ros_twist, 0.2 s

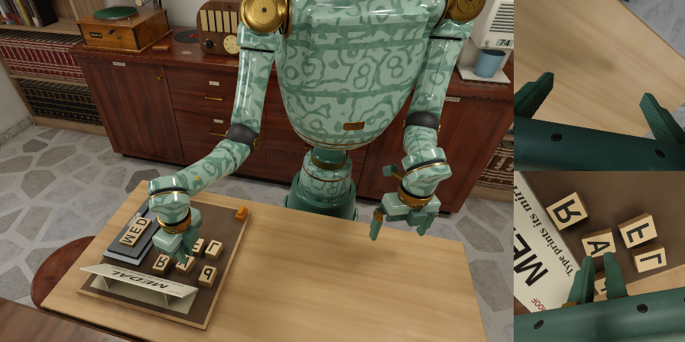R 394 -473 73, 0 -1 -100, -83 56 0, 14. L 409 45 101, 0 0 -100, 0 100 0, 110. Camera 853 -335 725, -75 7 -66, 11 99 -2

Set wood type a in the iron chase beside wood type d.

right_twist: {linear: {x: 0.013, y: 0.011, z: -0.006}, angular: {x: 0.01, y: -0.02, z: 0.11}}
right_gripper: {position: 0.014}
left_twist: {linear: {x: 0.000, y: 0.000, z: 0.000}, angular: {x: 0.00, y: 0.00, z: 0.00}}
left_gripper: {position: 0.110}
